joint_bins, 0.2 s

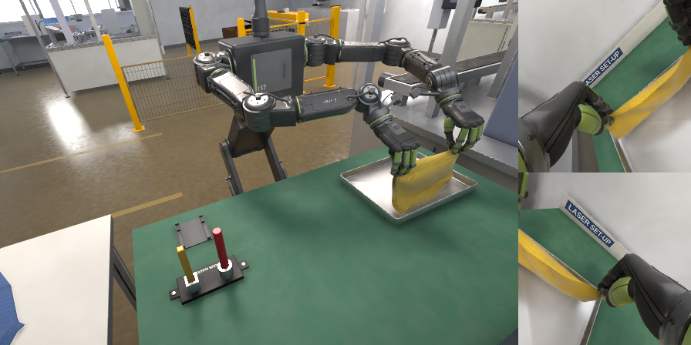R joints 78 -6 -80 65 29 -74 68, 614 130 132, 22 2 -98, 97 10 22, 0, tips 14 38 123, 18 47 124, 4 47 124, -13 47 122, -28 49 109. L joints 82 64 -87 88 71 -37 21, 615 347 132, 23 -5 -97, -95 21 -23, 0, tips 16 -33 124, 23 -49 125, 5 -48 126, -13 -47 122, -28 -49 109. Torso joints 385. Base. Camera 1005 -453 571, -76 31 -57, 42 90 -7

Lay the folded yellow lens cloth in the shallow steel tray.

132 131 109 137 143 129 143 0 128 128 128 128 128 128 128 128 128 128 128 128 128 128 128 123 133 125 136 123 127 135 0 128 128 128 128 128 128 128 128 128 128 128 128 128 128 128 128 128 128 128
